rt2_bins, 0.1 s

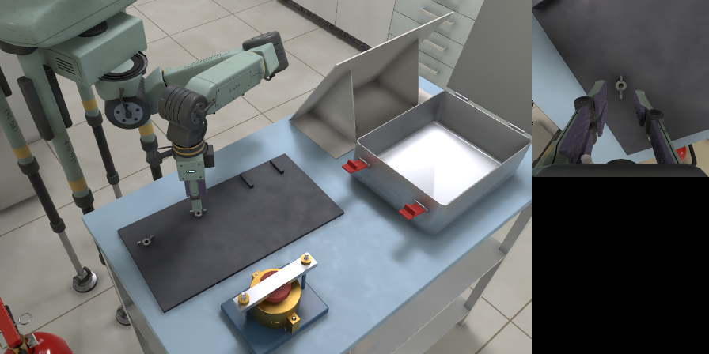R 533 -128 76, 0 0 -100, 64 -77 0, 34. Base. Camera 1025 -643 862, -36 59 -72, 85 53 1

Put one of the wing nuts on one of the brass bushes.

0 128 128 126 128 128 128 183 128 128 128
